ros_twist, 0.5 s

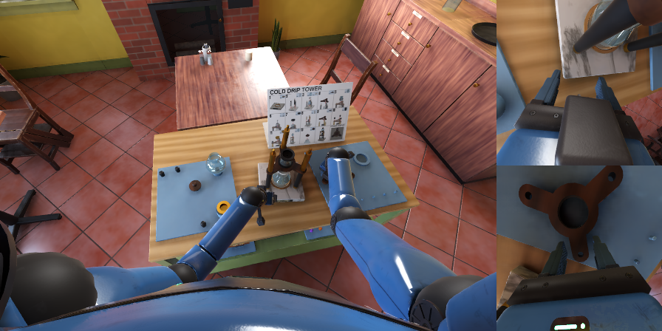R 620 -347 42, 18 -18 -97, -70 -72 0, 50. L 491 -53 70, 42 -26 -87, -16 -96 22, 69. Base. Head 3 57. Camera 101 3 917, 54 3 -84, 5 -100 0

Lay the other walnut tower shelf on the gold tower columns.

right_twist: {linear: {x: 0.000, y: 0.000, z: -0.008}, angular: {x: 0.00, y: 0.00, z: 0.00}}
right_gripper: {position: 0.010}
left_twist: {linear: {x: 0.000, y: 0.000, z: 0.000}, angular: {x: 0.00, y: 0.00, z: 0.00}}
left_gripper: {position: 0.069}
cmd_vel: {linear: {x: 0.000, y: 0.000}, angular: {z: 0.000}}
head: {pan: 0.00, tilt: 0.00}
